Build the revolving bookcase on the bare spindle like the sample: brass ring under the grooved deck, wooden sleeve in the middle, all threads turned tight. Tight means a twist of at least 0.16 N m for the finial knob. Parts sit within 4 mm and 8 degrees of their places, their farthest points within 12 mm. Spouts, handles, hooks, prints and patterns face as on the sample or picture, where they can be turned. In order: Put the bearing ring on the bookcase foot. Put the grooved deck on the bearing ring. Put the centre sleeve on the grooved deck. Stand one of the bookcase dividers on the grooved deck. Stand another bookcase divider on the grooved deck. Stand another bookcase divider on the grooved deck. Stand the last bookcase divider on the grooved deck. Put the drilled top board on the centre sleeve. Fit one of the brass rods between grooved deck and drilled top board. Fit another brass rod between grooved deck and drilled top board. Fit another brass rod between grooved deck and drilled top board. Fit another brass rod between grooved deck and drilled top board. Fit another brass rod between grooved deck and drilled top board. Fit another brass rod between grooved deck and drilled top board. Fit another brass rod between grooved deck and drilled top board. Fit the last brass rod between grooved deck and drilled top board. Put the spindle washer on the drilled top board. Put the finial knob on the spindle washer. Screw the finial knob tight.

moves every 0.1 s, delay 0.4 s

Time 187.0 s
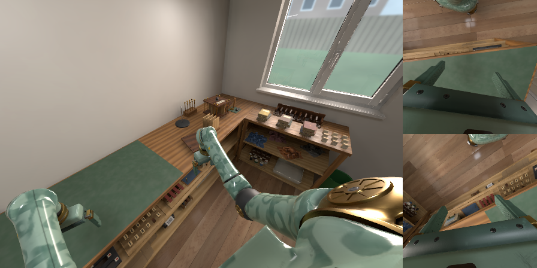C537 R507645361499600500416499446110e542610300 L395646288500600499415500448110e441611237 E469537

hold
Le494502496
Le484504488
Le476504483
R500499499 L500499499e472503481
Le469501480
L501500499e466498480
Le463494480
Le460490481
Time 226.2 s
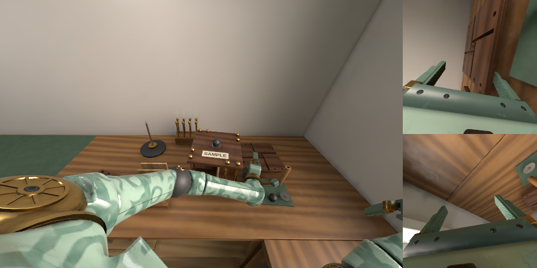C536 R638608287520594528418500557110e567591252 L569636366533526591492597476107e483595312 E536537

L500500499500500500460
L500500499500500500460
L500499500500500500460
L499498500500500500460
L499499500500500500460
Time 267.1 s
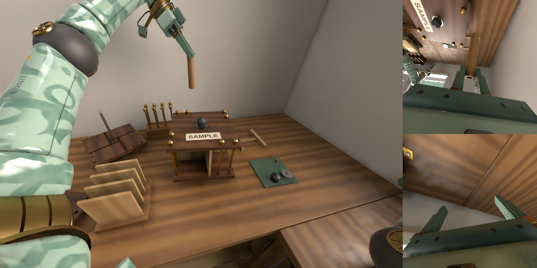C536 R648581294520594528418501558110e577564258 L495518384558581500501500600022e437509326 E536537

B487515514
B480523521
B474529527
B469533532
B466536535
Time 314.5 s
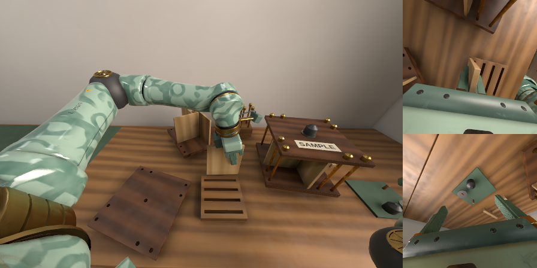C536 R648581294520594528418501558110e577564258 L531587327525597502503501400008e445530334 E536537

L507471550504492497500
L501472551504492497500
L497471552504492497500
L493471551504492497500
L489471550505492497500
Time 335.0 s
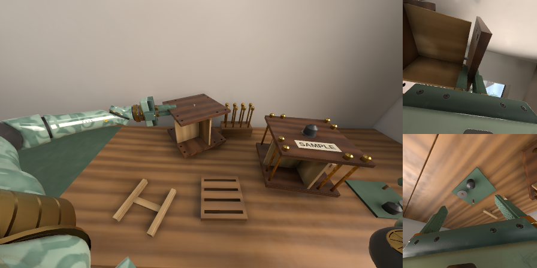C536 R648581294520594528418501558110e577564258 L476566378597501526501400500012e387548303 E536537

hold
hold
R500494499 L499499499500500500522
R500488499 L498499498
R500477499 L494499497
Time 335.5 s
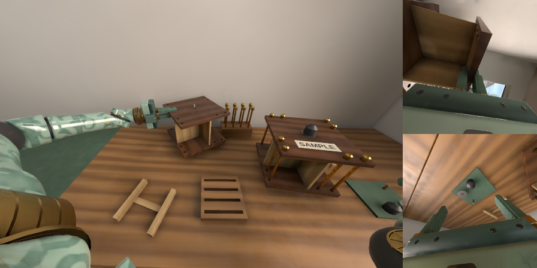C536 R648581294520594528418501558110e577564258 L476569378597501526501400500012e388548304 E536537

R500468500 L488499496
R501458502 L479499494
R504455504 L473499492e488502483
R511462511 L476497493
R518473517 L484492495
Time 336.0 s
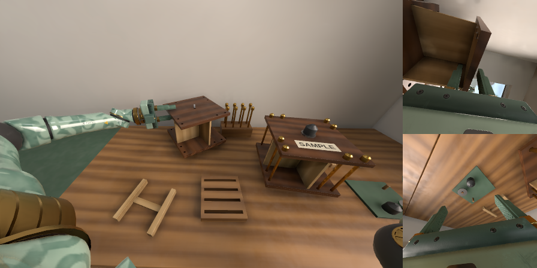C536 R648577294520594528418501558110e578561258 L475569378597501526501400500034e387548303 E536537

R521487519 L489480496
R519495518 L491469496
R514499513 L495467497
R509500508 L500471499
L505483501
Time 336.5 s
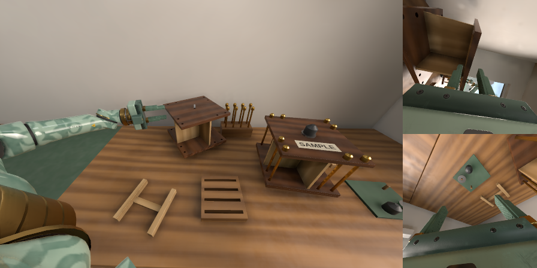C536 R653557299520594527418501557110e587544256 L465567375596501526501400500034e383549296 E536537

R501500502501500500500 L508493502
L506499502
hold
hold
hold
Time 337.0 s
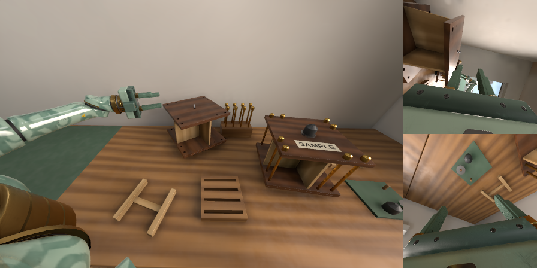C536 R659556305520594527418501557110e595535251 L463554374597501526501400500034e381548293 E536537

L500499499
hold
B500499504
B500499510
B500498518
B500496526
B500495534
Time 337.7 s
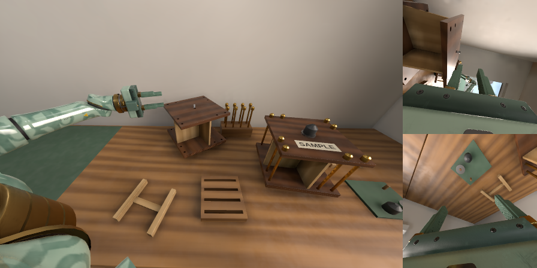C536 R659556305520594528418501557110e595535251 L465554375597501526501400500034e382548294 E536537

B499494540
B499494546
B500493553
B500492559
B500491565
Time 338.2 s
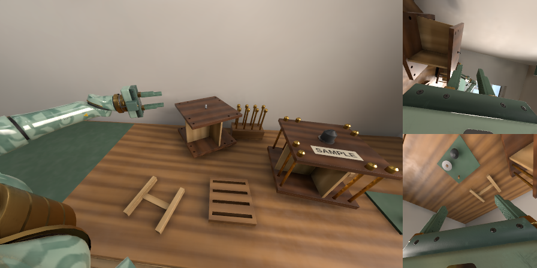C536 R659556305520594528418500557110e595535249 L465553375597501526501400500034e383548296 E536537

B499490570
B500489574
B500489577
B500489581
B499488583
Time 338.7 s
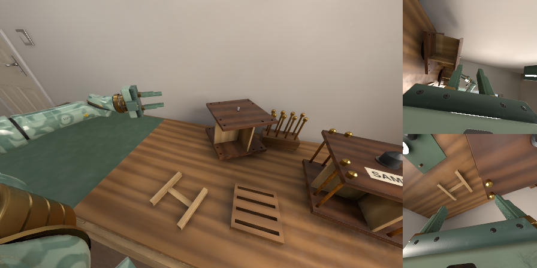C536 R659556305520594528418500557110e595535251 L465554375597501526501400500034e382548294 E536537

B500488585
B500488587
B500488587
B500488587
B500488586
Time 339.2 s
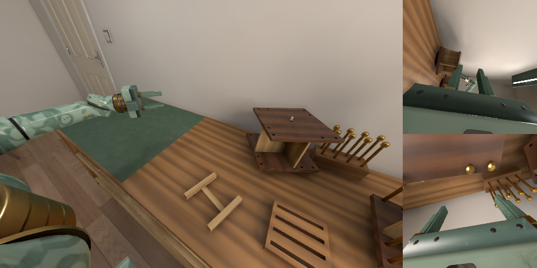C536 R659556305520594528418501557110e596535247 L465554375597501526501400500034e385548298 E536537

B499488584
B499488582
B500489579
B500490575
B500490571
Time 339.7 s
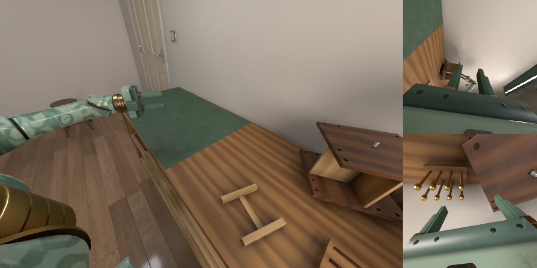C536 R659556305520594528418501557110e596535247 L465554375597501526501400500034e384548298 E536537

B500490567
B500491562
B500493555
B500494549
B499494543
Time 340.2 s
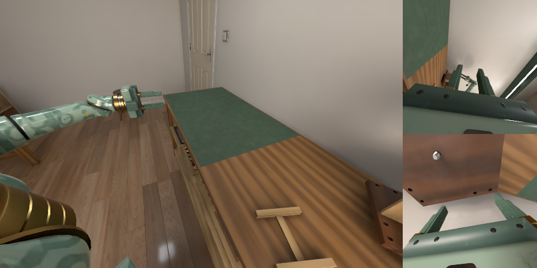C536 R659556305520594528418501557110e595535250 L465554375597501526501400500034e382548294 E536537

B499495536
B500496529
B500497521
B500498513
B500499506
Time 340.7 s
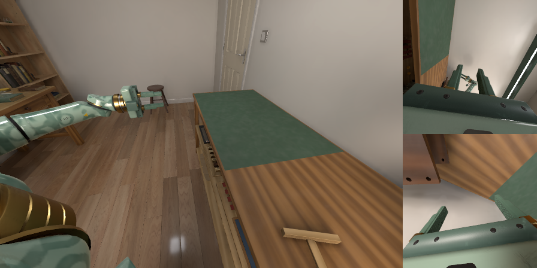C536 R659556305520594528418501558110e596535249 L465554375597501526501400500034e383548296 E536537

hold
hold
hold
hold
E496499
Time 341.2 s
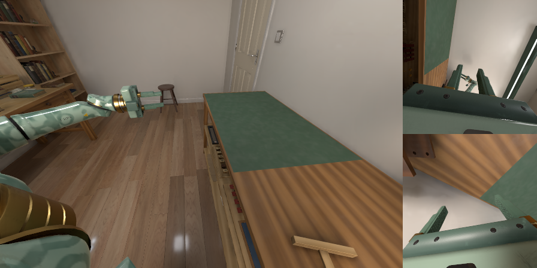C536 R659556305520594528418501558110e595535251 L465554375597501526501400500034e382548294 E536537

E480496
E453491
E421485
E391478
E366473
E347469
E335467
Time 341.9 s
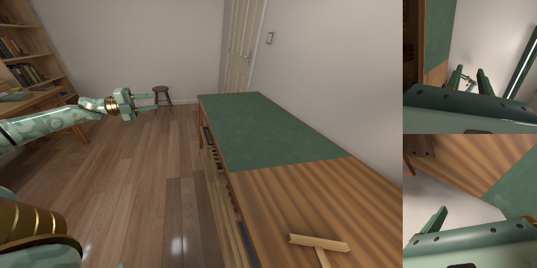C535 R653557315518594529414501552110e593536257 L455554372595501533501400500034e378548286 E532536

E331466
E336467
E349469
E369474
E396479
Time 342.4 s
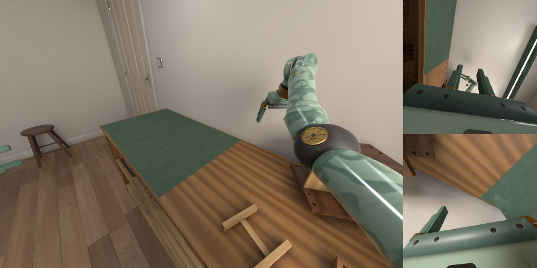C527 R563560390496594534401501486110e554539306 L374557307552501585500400500034e369552192 E492528

E428486
hold
hold
hold
hold
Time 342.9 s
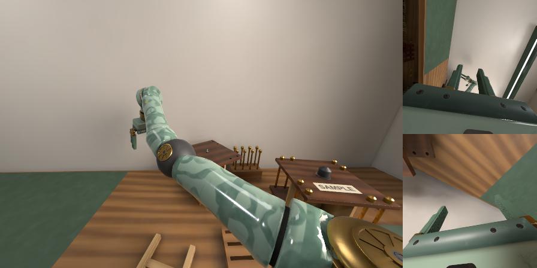C518 R432564385473594521439501421110e484543319 L354561194478501598500400501034e431555108 E448519

hold
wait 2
R507499501500500500460
R515499504500501500460
R528499508501502500460
R540500511501504501460
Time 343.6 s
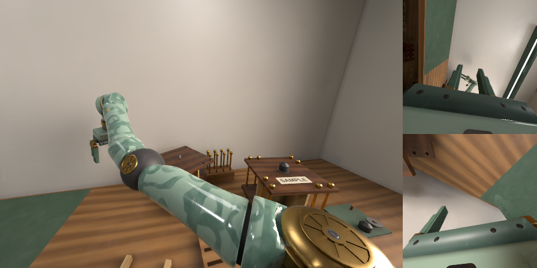C517 R411564373470594517451501413110e471543315 L360562174465501594500400501034e448556099 E440518

R550499514501507501500
R555499516501509501500
R557499517502511501500
R557499517502511501500
R557499517502511500500e499496498
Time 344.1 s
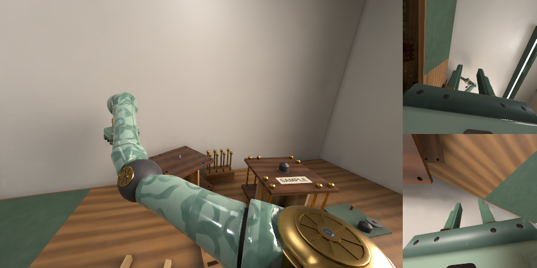C517 R421564377470593519448501415030e469551313 L360562173465501594500400501034e448556099 E440518

R557499517502512500500e500492501
R557499517502512501500
R558499517502512501500
R558499518502511501500
R558499517502511500500
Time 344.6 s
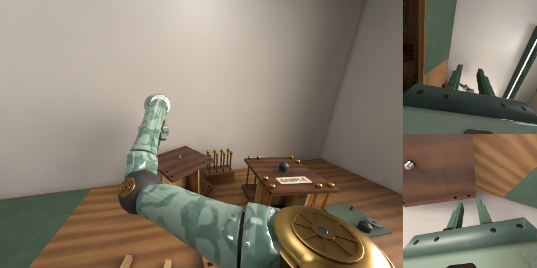C517 R450564386471592527434502425030e469556312 L360562173465501594500400501034e448556099 E440518

R557499517502511501500
R556499517502511501500
R557499517502512501500
R557500516502512501500
R557500516502511501500
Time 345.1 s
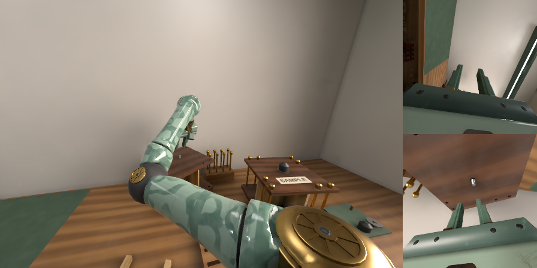C517 R479564395476590536420502440030e473554319 L360562174465501594500400501034e448556099 E440518

R556501516503511501500
R556501517503511501500
R556502516502511501500
R554504515502510501500
R550507514502509501500
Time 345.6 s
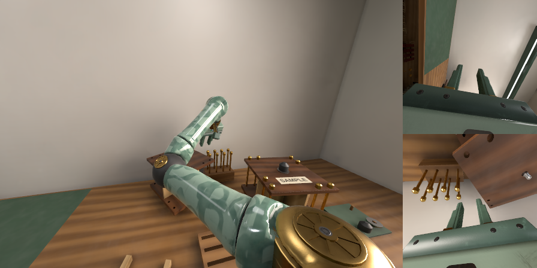C517 R506564403481588543410501456030e483554331 L360562174465501594500400500034e448556099 E440518

R538512511502506501500
R525517507501503500500
R512516503
R504512500500501500500
R501507499
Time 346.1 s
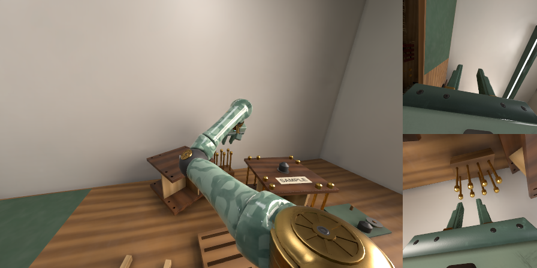C517 R537567413488586549403500476030e499556343 L360562174465501594500400500034e448556099 E440518

hold
hold
R500499500
hold
hold
